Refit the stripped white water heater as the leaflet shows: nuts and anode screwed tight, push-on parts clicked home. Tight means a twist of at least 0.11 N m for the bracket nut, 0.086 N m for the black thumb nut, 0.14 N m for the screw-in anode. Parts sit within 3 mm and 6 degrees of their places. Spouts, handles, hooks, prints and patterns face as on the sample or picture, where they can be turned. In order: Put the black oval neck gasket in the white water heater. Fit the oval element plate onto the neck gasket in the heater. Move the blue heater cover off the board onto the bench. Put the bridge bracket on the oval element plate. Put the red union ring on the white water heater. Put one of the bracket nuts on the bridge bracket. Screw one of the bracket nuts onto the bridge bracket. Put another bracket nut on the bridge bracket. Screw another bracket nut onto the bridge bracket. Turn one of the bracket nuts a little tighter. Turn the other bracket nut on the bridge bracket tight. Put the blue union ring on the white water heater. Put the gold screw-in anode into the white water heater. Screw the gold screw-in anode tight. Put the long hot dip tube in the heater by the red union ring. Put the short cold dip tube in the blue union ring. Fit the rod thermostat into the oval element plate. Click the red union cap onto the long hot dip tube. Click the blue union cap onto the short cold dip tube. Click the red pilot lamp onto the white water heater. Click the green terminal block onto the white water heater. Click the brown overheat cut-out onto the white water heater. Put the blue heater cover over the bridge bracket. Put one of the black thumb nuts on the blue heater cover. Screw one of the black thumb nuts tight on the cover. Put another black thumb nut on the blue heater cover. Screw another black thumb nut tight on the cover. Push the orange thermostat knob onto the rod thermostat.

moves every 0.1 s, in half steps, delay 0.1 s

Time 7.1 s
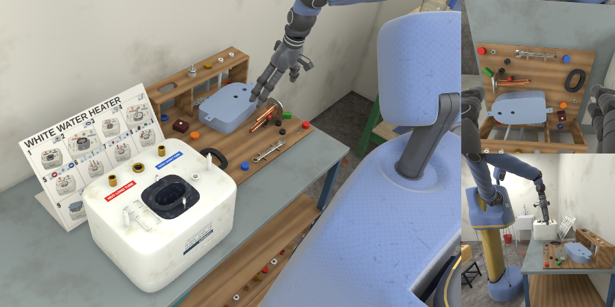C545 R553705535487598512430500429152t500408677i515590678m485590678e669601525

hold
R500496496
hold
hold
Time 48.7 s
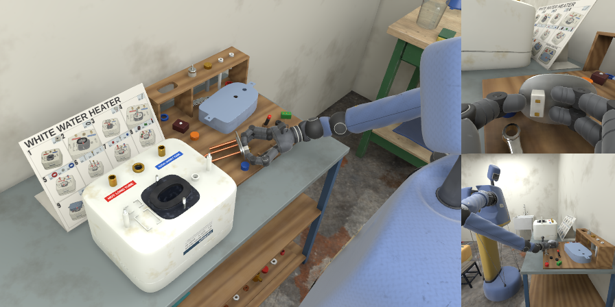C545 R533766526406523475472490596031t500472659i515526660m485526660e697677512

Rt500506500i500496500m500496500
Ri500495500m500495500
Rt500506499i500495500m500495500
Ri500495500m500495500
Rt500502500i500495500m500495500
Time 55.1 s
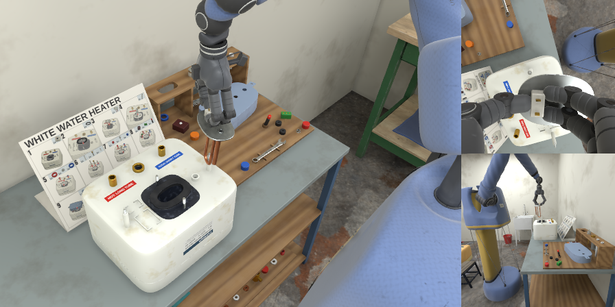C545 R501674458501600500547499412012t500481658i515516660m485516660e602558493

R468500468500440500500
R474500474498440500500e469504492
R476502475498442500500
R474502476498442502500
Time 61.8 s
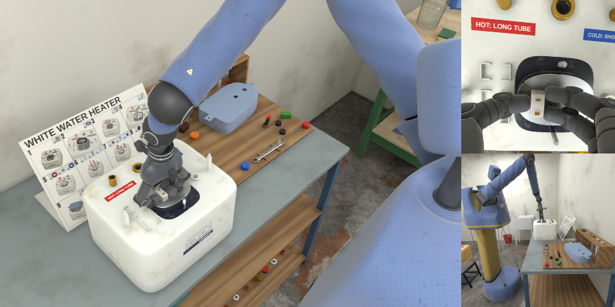C545 R471723436495599511569495572015t500479658i515518660m485517660e548571474

Rt500492501i500508500m500509500
Rt500495500i500506500m500510500
Rt500496501m500509501
Rm500503501
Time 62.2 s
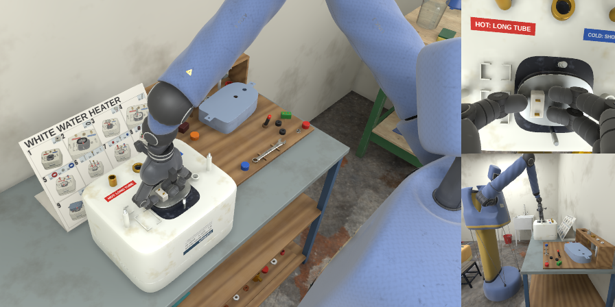C545 R471723436495599512569495572028t500474658i515524660m485524659e547571474

R500496496m500499501
R500486498
R502476496
R507464490t500501500
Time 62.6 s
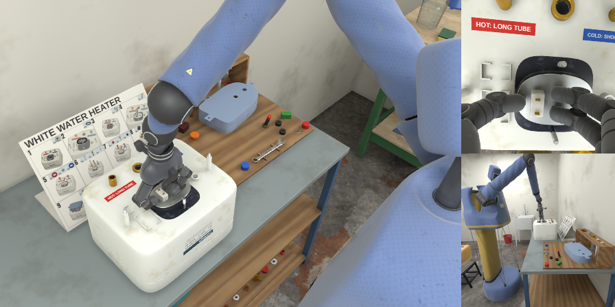C545 R471721436495599512569495572032t500472659i515525660m485526660e549569473

R513460483
R515468481
R515482481
R509494487
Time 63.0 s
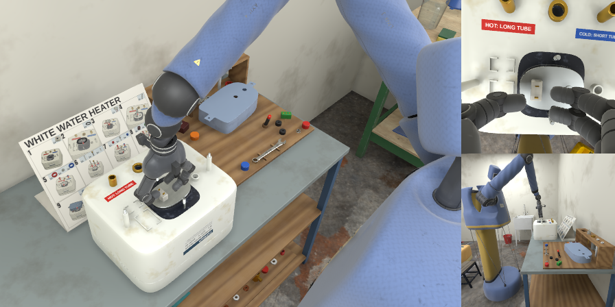C545 R474715433495599512569495572031t500472659i515525660m485526660e552566473

hold
R500498498
hold
Rt500496500i500505500m500504500
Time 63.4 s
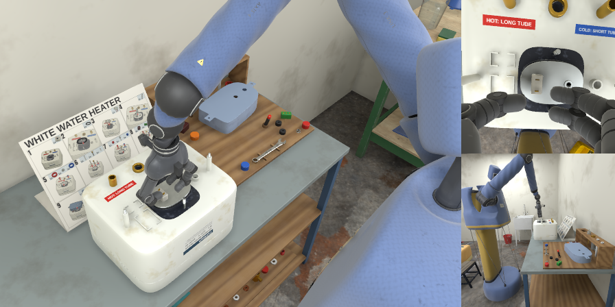C545 R475714432495599512569495572031t500473659i515525660m485526660e552565472

Rt500490503i500513506m500512505
Rt500487511i500520518m500520518
Rt500475517i500520515m500520515
Rt500473514i500524510m500524510
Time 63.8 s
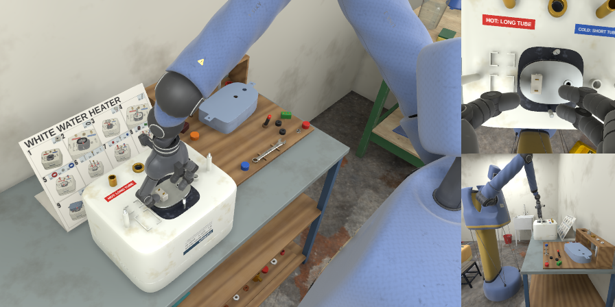C545 R475714432495599512569495572066t500457670i515545675m485546675e552565472

Rt500472507i500526503m500526503
Rt500474501i500527501m500527501
Rt500476501i500523501m500523501
Rt500482500i500520500m500520500
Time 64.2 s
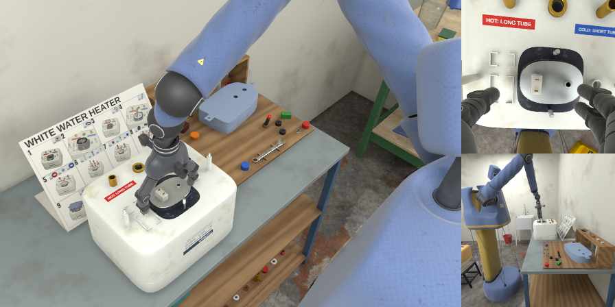C545 R475714432495599512569495572133t500421678i515577679m485577679e552565472

Rt500490500i500514499m500514499
Rt500493499i500507499m500507499
hold
hold
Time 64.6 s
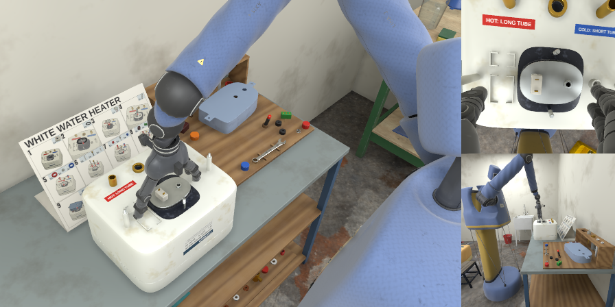C545 R475714432495599512569495572152t500409677i515590678m485590678e552565472

R500480498t500507500i500493500m500493500
R502462502t500512500i500487500m500488500
R510456529t500511500i500488500m500488500e541476509
R518462559t500509499i500496500m500495500e556482526
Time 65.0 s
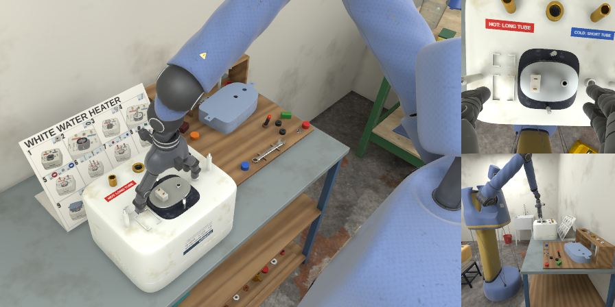C545 R475710433495599512569495572140t500417677i515580678m485581678e555563472

R525468583498498498500i500496500m500496500e565490540
R528474596498498498500t500498501e569494546
R528480600498498498500t500507503i500487502m500489502e567498544
R530486598498498498500t500501500i500499500m500500499e563504542
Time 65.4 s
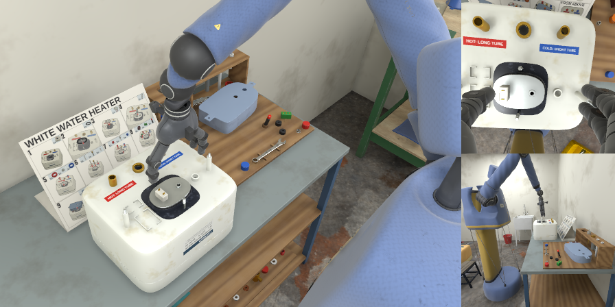C545 R481703453495599510568496573131t500422677i515575678m485575678e569559479

R530490598t500512501i500492501m500492501e559506540
R530492598500498500500t500498498i500505499m500503499e560526554
R530498600500498498500i500504499e558544566
R531506602500498498500e557558571
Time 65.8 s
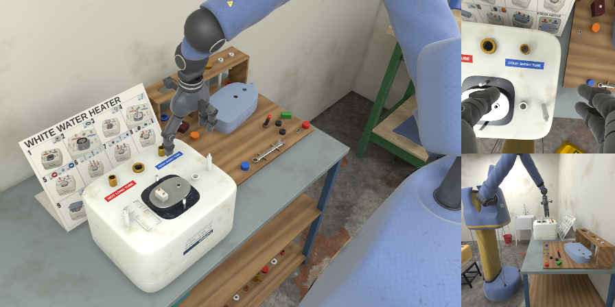C545 R488702475496600508567497574120t500428678i515571679m485571679e583561490

R529512602500498498500e552558565
R528518598500498498500e548564563
R528522594500498500500e546566559
R528528594500498500500e544572557
